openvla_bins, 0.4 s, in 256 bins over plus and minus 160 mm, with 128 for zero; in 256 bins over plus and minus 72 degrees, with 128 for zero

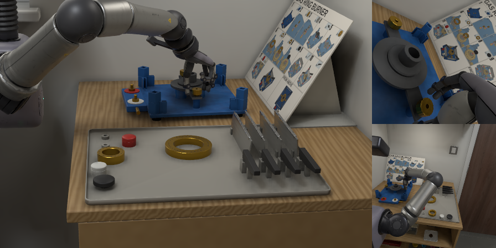R 31 -90 1577, -2 93 36, 79 -20 58, 47, tips 12 6 104, 20 64 106, 5 67 105, -9 34 55. Base. Camera 549, 2 -93 -36

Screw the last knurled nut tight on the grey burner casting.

127 128 129 129 76 108 120 128 133 128 128 127 128 128 127 128 128 128 128 128 128 128
